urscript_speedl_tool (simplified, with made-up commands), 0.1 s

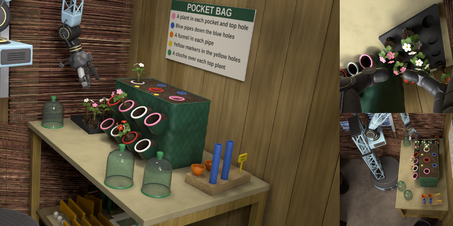R -352 459 1976, 37 93 3, -3 -2 100, 26, tips 0 -26 158, 30 122 159, 0 24 160, -30 122 159. Camera 682, 3 27 96, 99 -11 0

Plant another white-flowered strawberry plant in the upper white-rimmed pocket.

speedl(in_tool([0.154, 0.121, 0.021, 0.11, 0.09, 0.20]), a=5)
rq_move(210)
set_thumb([0.000, 0.000, 0.000])
set_index([0.000, 0.000, 0.000])
set_middle([0.000, 0.000, 0.000])
set_ring([0.000, 0.000, 0.000])
